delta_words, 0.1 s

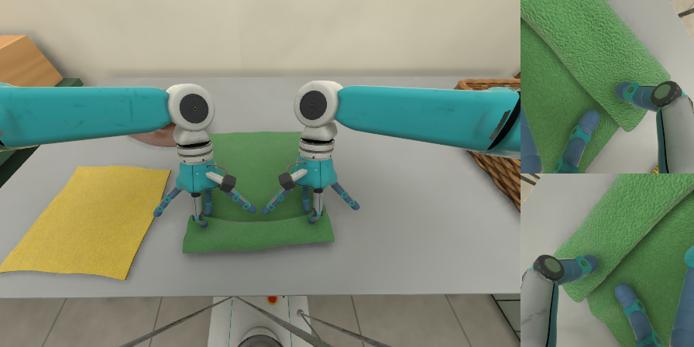R 102 364 160, 2 87 -50, -3 50 87, 25, tips 0 -19 123, 92 0 112, 0 19 124, -96 0 109. L -113 365 153, 1 87 -49, 4 -49 -87, 25, tips 0 19 123, 96 0 108, 0 -19 123, -96 0 108. Base. Head 0 54. Camera 395, 0 81 58, 100 0 0

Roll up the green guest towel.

R up 4 tipaway 7 open 5t500497500i503500497m500503500r500500499 L up 4 away 1 tipaway 7 cw 1 open 7t500504500i500500500m500496500r500500500 B500500500
